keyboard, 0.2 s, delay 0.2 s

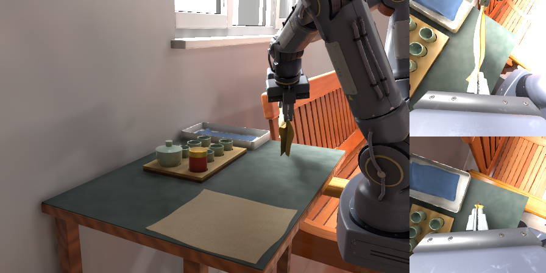R 260 244 1304, 3 94 33, 100 0 -8, 2. L 241 246 1115, 15 89 43, 99 -13 -8, 2. Base. Camera 411, 0 27 96, 100 0 0

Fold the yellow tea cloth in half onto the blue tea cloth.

R> a8 w16 q5 x2 L> d7 w19 q5 l2 x2
